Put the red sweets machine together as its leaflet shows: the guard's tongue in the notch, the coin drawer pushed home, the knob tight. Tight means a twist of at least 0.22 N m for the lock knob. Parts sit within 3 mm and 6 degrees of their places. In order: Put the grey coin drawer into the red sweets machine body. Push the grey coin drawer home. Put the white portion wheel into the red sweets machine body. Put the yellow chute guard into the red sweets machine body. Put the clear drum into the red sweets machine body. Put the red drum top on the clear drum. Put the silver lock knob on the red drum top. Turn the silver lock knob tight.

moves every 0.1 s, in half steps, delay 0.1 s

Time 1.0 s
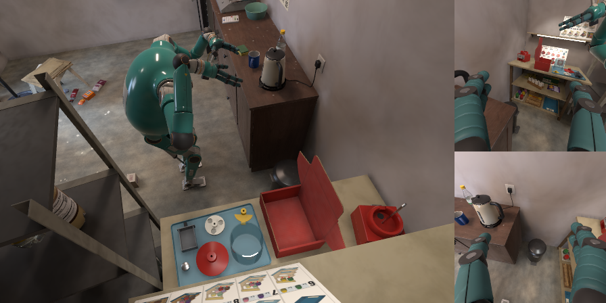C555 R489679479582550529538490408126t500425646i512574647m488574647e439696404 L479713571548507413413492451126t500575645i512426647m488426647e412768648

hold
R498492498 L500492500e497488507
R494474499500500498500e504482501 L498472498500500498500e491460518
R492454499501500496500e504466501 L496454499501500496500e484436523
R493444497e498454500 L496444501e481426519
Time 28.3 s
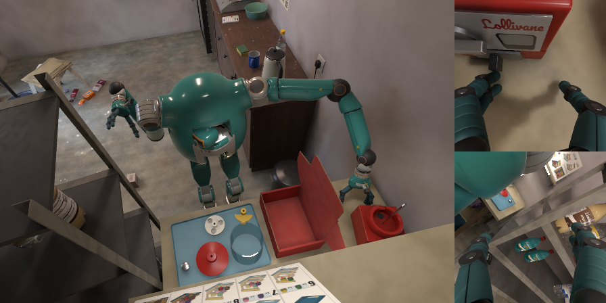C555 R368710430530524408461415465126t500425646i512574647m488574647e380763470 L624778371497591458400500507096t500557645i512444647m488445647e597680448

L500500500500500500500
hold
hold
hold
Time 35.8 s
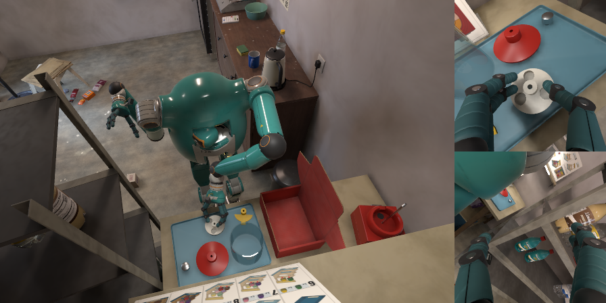C555 R368710430530524408461415465126t500425646i512574647m488574647e380763470 L465774349489569429410523537041t500529645i512472646m488472647e525681381

hold
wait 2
L500502500t500492500i500508500m500508500
L500504500502500500500t500488500i500512500m500512500
Lt500488500i500512500m500512500
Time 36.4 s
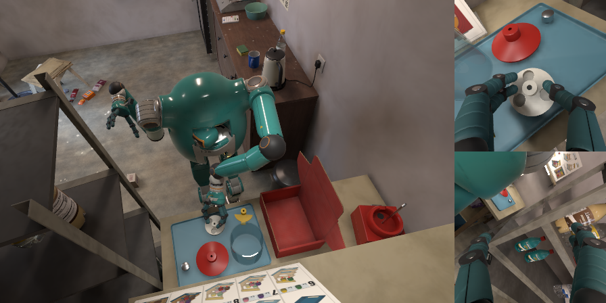C555 R368710430530524408461415465126t500425646i512574647m488574647e380763470 L465776348488569429410523537038t500528645i512473647m488473647e525683380

Lt500497499i500503499m500503499
Lt500492497i500506498m500507498
Lt500487495i500509497m500511496
Lt500486495i500510497m500512496
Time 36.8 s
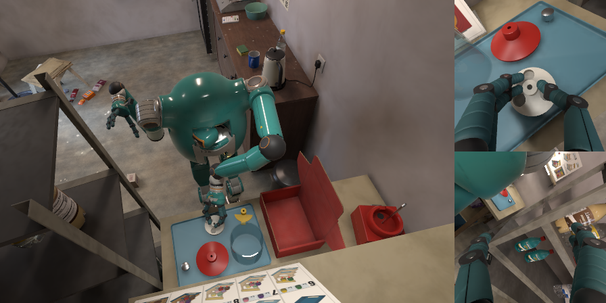C555 R368710430530524408461415465126t500425646i512574647m488574647e380763470 L465776348489570429410523537020t500519645i512483646m488481646e525683380

Lm500513496
L500498500i500504499m500515495
L500492500
L500484500i500502500m500516495e500482502
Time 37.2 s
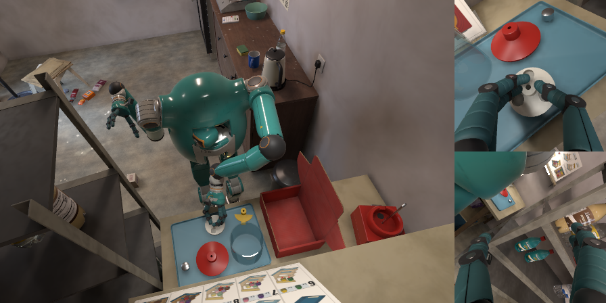C555 R368710430530524408461415465126t500425646i512574647m488574647e380763470 L465776348489570429410523537011t500515644i512492643m488481647e525683380

L503466504t500489496e505466503
L509446507e513450508
L520428509500498502500m500517494e526436512
L530416507500496502500e534424521
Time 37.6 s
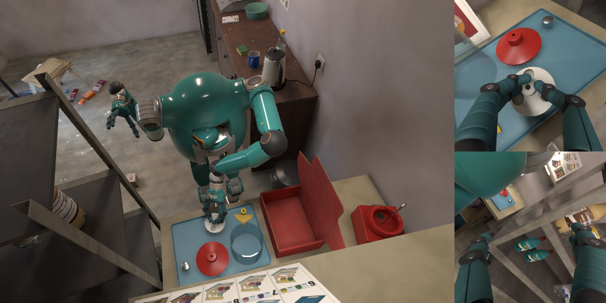C555 R368710430530524408460415465126t500425646i512574647m488574647e380763470 L466769349489570429410523537010t500514644i512494643m488480647e526676381

L540412508502494500500t500492497i500499500m500515495e541420528
L548404506500490500500t500493498i500498501m500514496e545414537
L556408505502484500500t500494498m500513496e547420541
L559406502500480500500t500494498i500498501m500514496e547420549
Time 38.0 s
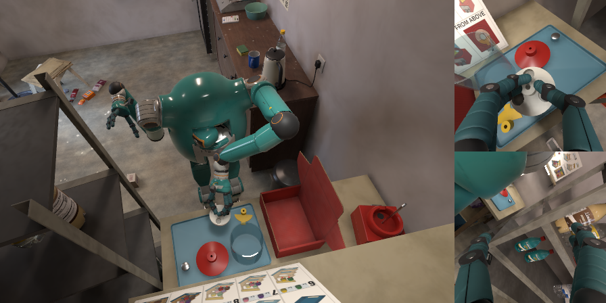C555 R368710430530524408461415465126t500425646i512574647m488574647e380763470 L474750351491570429408522533011t500514644i512493643m488480647e535659387

L561412502502480500500t500495498i500498501m500512496e546424555
L561408500500480500500t500496499i500497501m500511497
L565416501502478500500t500496499m500510497
L567414501500478498500t500497499i500498501
